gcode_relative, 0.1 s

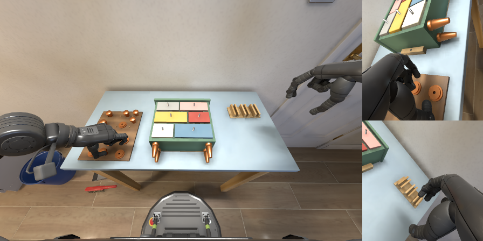R 379 -344 230, 0 0 -100, 94 33 0, 55, tips 15 12 125, 24 81 125, 6 82 125, -10 40 66, -22 39 59. L 312 243 57, 0 0 -100, -60 80 0, 29, tips 16 -16 108, 16 -77 108, 6 -44 74, -10 -41 66, -21 -40 59. Base. Head 0 46. Camera 131 0 469, 60 0 -80, 0 -100 0

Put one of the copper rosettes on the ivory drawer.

T1 G91 G1 X0.0 Y0.0 Z0.0 A0.0 B0.0 C0.0 S54.7
T2 G91 G1 X-0.4 Y0.4 Z-1.0 A0.0 B0.0 C0.0 S26.2
T2 M100 (thumb) -0.1 6.2 -0.4
T2 M100 (index) -0.9 -6.8 1.4
T2 M100 (middle) 0.0 0.0 3.9
T2 M100 (ring) 0.0 1.0 2.0
T2 M100 (little) 0.0 0.5 2.2
